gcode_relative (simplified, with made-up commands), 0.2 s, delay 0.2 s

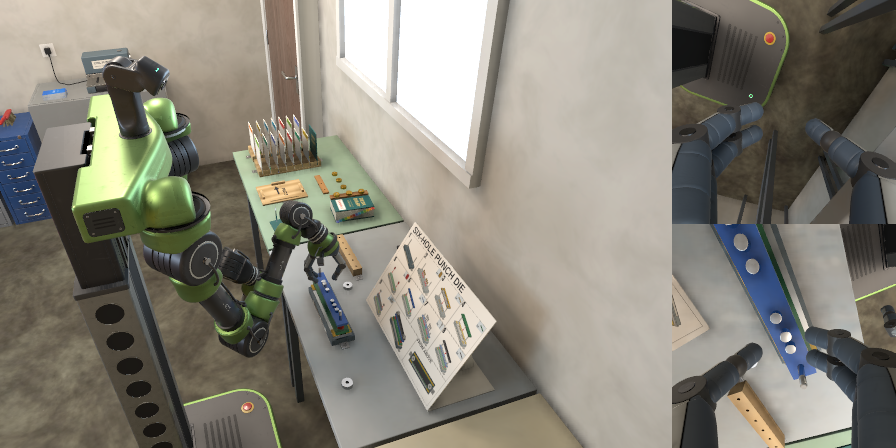R 444 2 935, 0 0 -100, -95 31 0, 38, tips 0 -28 145, 12 27 146, -12 27 146. L 245 65 797, 0 0 -100, 95 30 0, 38, tips 0 28 146, 12 -27 147, -12 -27 147. Base. Camera 131 -1116 1935, 25 78 -57, 95 -32 -2

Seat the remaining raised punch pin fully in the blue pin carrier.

T1 G91 G1 X-0.9 Y1.3 Z-6.7 A0.2 B-2.6 C-0.5 S31.3
T1 M100 (thumb) 0.0 4.1 0.0
T1 M100 (index) 0.0 -3.0 0.4
T1 M100 (middle) 0.0 -4.1 0.0
T2 G91 G1 X0.0 Y0.0 Z0.0 A0.0 B0.0 C0.0 S37.7
